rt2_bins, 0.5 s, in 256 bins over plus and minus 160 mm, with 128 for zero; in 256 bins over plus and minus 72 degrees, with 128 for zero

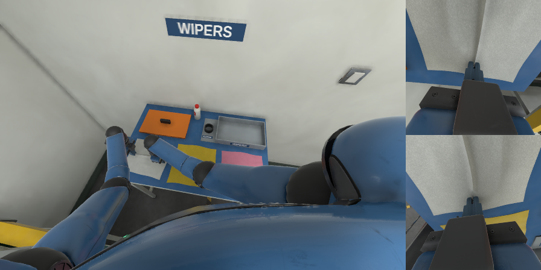R 491 119 14, 0 0 -100, 87 -49 0, 3. L 591 290 14, 0 0 -100, -87 49 0, 3. Base. Head -16 58. Camera 94 -19 853, 51 -14 -85, -27 -96 0

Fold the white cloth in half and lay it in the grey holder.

0 126 125 161 123 119 129 238 126 125 161 123 119 128 242 128 128 128 128 128
